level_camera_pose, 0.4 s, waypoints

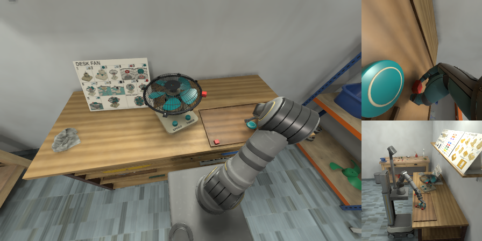R 501 583 449, 54 83 -17, 30 0 95, 21, tips 13 16 104, 13 63 105, 5 36 62. Base. Head -9 53. Camera 606, 0 79 61, 100 0 0
R625646362554583483530500595021t500500500i500500500m500500500 B500500500 E500500

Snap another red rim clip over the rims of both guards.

R625646362554583483530500595012t500507500i500493500m500501500
